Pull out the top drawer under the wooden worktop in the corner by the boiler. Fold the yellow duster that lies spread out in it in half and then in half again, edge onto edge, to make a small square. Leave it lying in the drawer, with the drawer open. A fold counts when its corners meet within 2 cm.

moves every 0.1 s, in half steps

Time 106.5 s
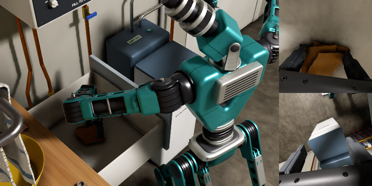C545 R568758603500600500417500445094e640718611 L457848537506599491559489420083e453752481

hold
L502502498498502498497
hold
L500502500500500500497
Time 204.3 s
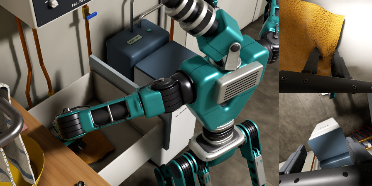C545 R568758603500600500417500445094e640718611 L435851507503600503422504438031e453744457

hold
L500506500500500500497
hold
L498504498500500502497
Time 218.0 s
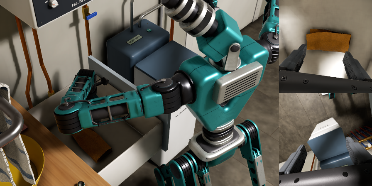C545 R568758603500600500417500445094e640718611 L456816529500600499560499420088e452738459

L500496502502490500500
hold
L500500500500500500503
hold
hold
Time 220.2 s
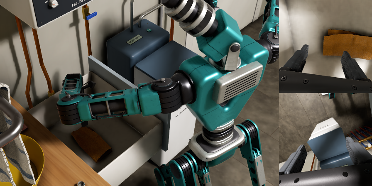C545 R568758603500600500417500445094e640718611 L441831539500600500562500422079e451744473

L502506502500520500500
L502508502500528500496
L502508504500532500500
L502510504500534500497
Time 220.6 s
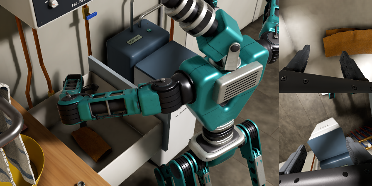C545 R568758603500600500417500445094e640718611 L441833540500600500543500410069e451745474

L504510504500534500500
L504510504500534500496
L502508504500534500500
L502508502500534500497
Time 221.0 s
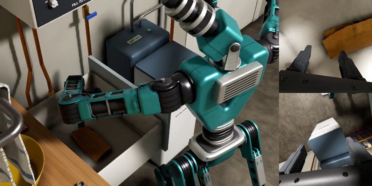C545 R568758603500600500417500445094e640718611 L442835541500600500517500401062e451746475

L502510502500534500500
L502510504500536500496
L504508504500534500500e499498510
L504508504500534500497
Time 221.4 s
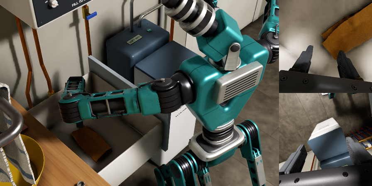C545 R568758603500600500417500445094e640718611 L443837541500600500490500400055e451747477

L502508506500534500500
L502510504500534500496
L502510502500534500500
L502510502500534500497
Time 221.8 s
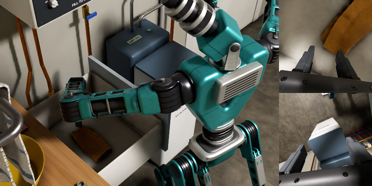C545 R568758603500600500417500445094e640718611 L443839542500600500467500406051e452748478

L504508504500534500500
L504508504500534500497
L502508504500536500500
L502510504500536500496
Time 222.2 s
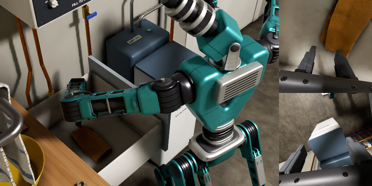C545 R568758603500600500417500445094e640718611 L444841543500600500440500420042e452749480

L502510504500534500500
L502508504500534500497e501500508
L502508504500534500500e499494510
L504508504500534502496e499498510
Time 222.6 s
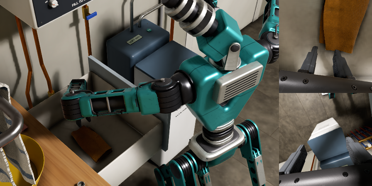C545 R568758603500600500417500445094e640718611 L444843544500600500421500439035e452749482

L504510504500534500500
L502510502500534500497
L502508502500532500500
L502508504500530500500
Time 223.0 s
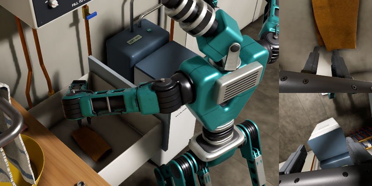C545 R568758603500600500417500445094e640718611 L445845545500600500408500461031e452750483

L502506504500522500500
L502504502500514500500
hold
hold
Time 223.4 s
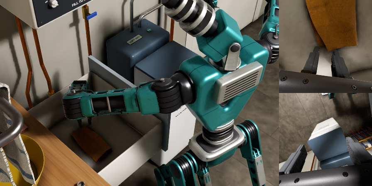C545 R568758603500600500417500445094e640718611 L445846545500600500405500470031e453751484

hold
L500506500
L500512500
L500518500
L498520500
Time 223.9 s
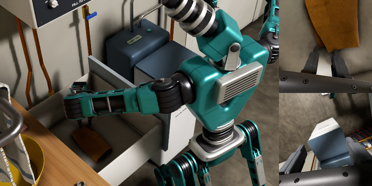C545 R568758603500600500417500445094e640718611 L445848545500600500405500470031e453752485

L498518500
L500514502
L500508500500500500497
L500506500
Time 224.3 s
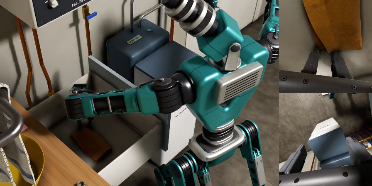C545 R568758603500600500417500445094e640718611 L445850545500600500405500470031e454753486

hold
hold
hold
hold
L502506500500500500497
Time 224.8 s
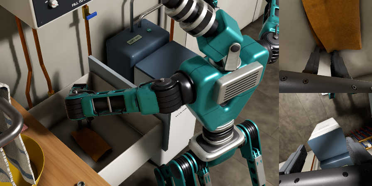C545 R568758603500600500417500445094e640718611 L444851545499600500405499470025e454754486

hold
hold
hold
L502506498500500498495
hold
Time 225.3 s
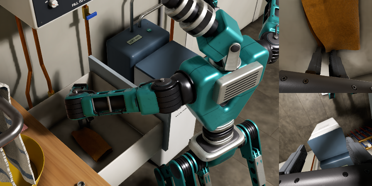C545 R568758603500600500417500445094e640718611 L444851546499600500405499470021e454754486

hold
hold
L502506498500500500496
hold
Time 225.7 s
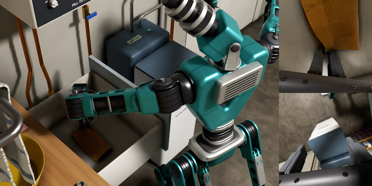C545 R568758603500600500417500445094e640718611 L444851546499600500405499470017e454754486

hold
hold
L502506498500500498495
hold
hold
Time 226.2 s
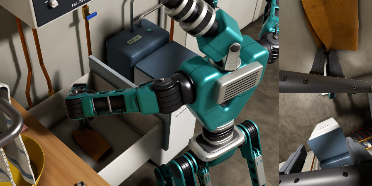C545 R568758603500600500417500445094e640718611 L444851546499600500405499470012e454754486

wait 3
L502500498
L502492498
L502482498
L500474500
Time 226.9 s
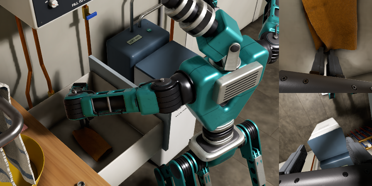C545 R568758603500600500417500445094e640718611 L445849545500600500405500470012e453752485

L498476502
L498482502
hold
hold
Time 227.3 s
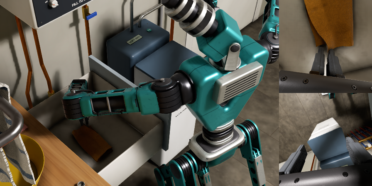C545 R568758603500600500417500445094e640718611 L444845545500600500405500470012e453751484

L502500500
hold
L500500500
hold
L502506500
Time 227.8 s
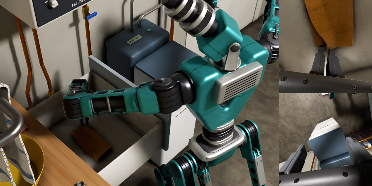C545 R568758603500600500417500445094e640718611 L444845545500600500405500470012e453751484

L504510502
L504512502
L504512500500500500509
L506506502
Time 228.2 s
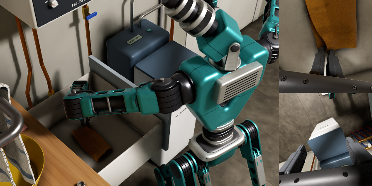C545 R568758603500600500417500445094e640718611 L445847546500600500405500470012e453752485

L508500503502500500516
L508498503
L506498502500500500500
hold
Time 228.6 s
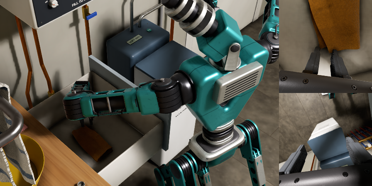C545 R568758603500600500417500445094e640718611 L447847546500600500405500470028e453752485

L502498500500500500505
L502488496500496500500e496486498
L499476492500492500515
L495472482500482500500
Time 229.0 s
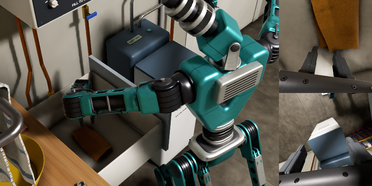C545 R568758603500600500417500445094e640718611 L447844546500600500406500467042e452750484

L492474473500472500522
L490484469500468500500
L490494471500468500513
L491498479500476500500
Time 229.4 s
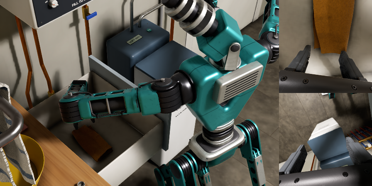C545 R568758603500600500417500445094e640718611 L445840539500600500416500446070e451747477

L495498488500486500500
L498500494
hold
hold
hold
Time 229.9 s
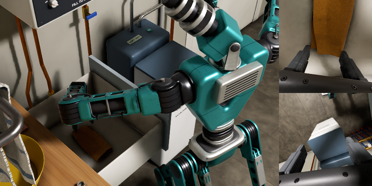C545 R568758603500600500417500445094e640718611 L444840538500600500419500441070e451747475

L498504500496498504500
L498508500493498510504
L500514500489498515500
L500518500485498521505
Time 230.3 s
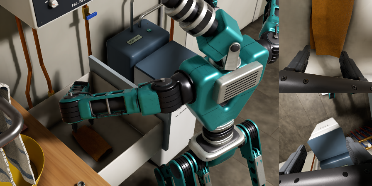C545 R568758603500600500417500445094e640718611 L444842537493600495420491440070e452748478

L498524500487500517500
L498526500491500509500
L500526498496500506500
L502522500
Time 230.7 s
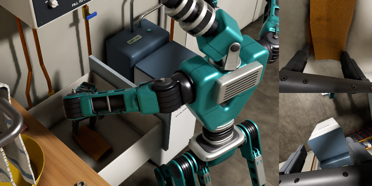C545 R568758603500600500417500445094e640718611 L444847537484598488422480441075e453751484

L500512500
L500504500
hold
hold
L502504502500500498495
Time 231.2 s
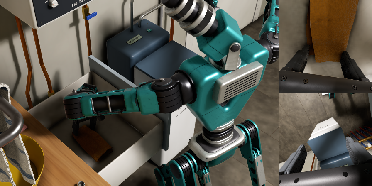C545 R568758603500600500417500445094e640718611 L444849537483598488422479441075e453752484

L504506502502500496490
L504506502502500496490
L502504500502500498500
hold
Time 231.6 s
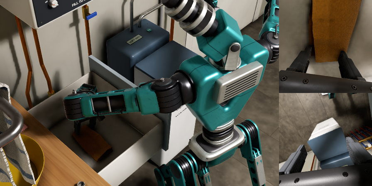C545 R568758603500600500417500445094e640718611 L445849538486598489422482441064e453752484

L500504500
hold
L500502500
L500502500500500500497
L502504502502500496500
L504506502504500494493
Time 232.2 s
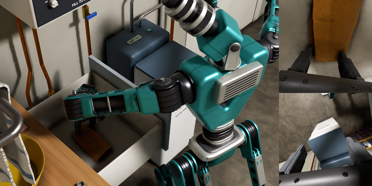C545 R568758603500600500417500445094e640718611 L445849538487599490421484441061e453752484

L504504502504498494500
L502504500504500494500
L502504500502500496500
hold
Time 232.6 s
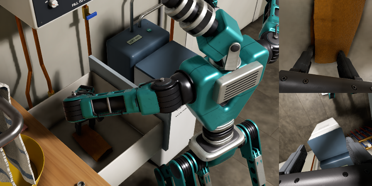C545 R568758603500600500417500445094e640718611 L445850539491599493421488440057e453752483

hold
L502494500
L502484500500500502505e496486500
L498476500500500500500
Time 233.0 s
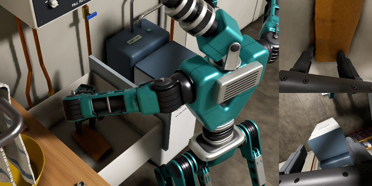C545 R568758603500600500417500445094e640718611 L446848539490599493421488440057e453751482

L496470500502502496511
L496470496507502492500
L494472496509502489500
L494478498509502489500
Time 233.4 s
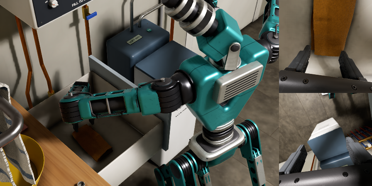C545 R568758603500600500417500445094e640718611 L445842538496600497420495440068e452748477

L496488498507500490500
L498494498
L498498500500500500503
L500500500
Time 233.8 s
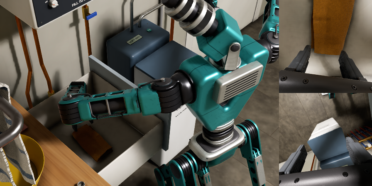C545 R568758603500600500417500445094e640718611 L444840538500600500420500440068e451747475

hold
hold
hold
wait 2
L502498498500496500500
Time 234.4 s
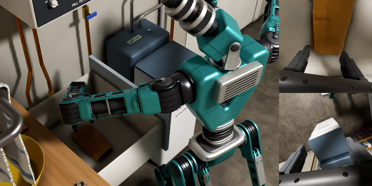C545 R568758603500600500417500445094e640718611 L444840537499600500420500440071e451747475

L504496496500488500500
L506494494500478500500
L507492492500470500497
L507490490500466500500
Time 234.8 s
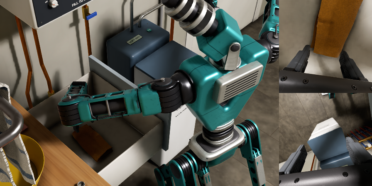C545 R568758603500600500417500445094e640718611 L445839536499600500430499429071e451746473

L509490489500464498500
L511490489500464500500
L511488491500464500500
L509488491500464500500
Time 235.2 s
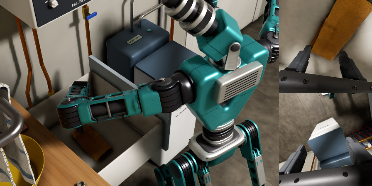C545 R568758603500600500417500445094e640718611 L448836534499600500456500410068e451745470

L509490489500464500500
L509490489500464500497e499490490
L509490489500464500500
L511488491500464500500
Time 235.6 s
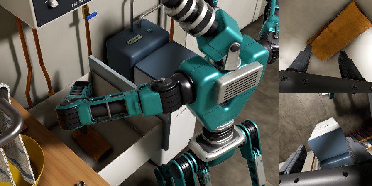C545 R568758603500600500417500445094e640718611 L450833531499600500483500402065e451744467

L509490489500464498500
L509490491500464498500
L511490491500464500500
L509490489500464500500
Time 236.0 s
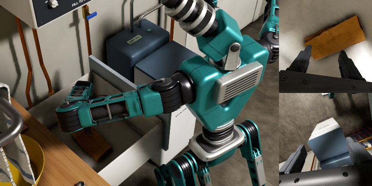C545 R568758603500600500417500445094e640718611 L452831529500600500511500401065e452743464

L509488489500464500497
L509488491500464500500
L509490491500462500500
L509490489500464500500
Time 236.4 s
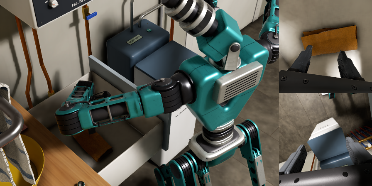C545 R568758603500600500417500445094e640718611 L454829527500600500539500408062e452742461

L509490491500464500500
L509490491500464500500
L509490491500468500500
L507492492500476500500
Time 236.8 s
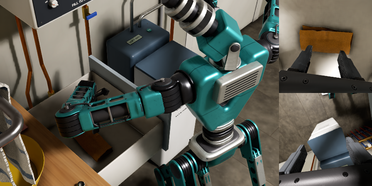C545 R568758603500600500417500445094e640718611 L456826525500600500561500421062e453741458

L504496494500486500500
L500498498500494500500
L500500500500498500500
hold
hold
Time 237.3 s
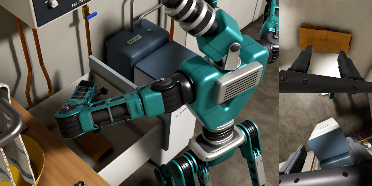C545 R568758603500600500417500445094e640718611 L456826524500600500565500424062e453741457

L500508500
L498520500500500500497e497498508
L498536500
L496550500500498500500
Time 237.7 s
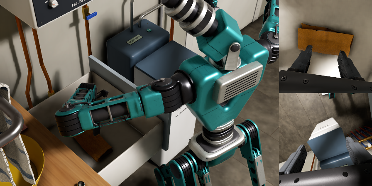C545 R568758603500600500417500445094e640718611 L456830524500600500565500424059e452741459

L498556498
L498554498500498500500
L498540500
L498524500
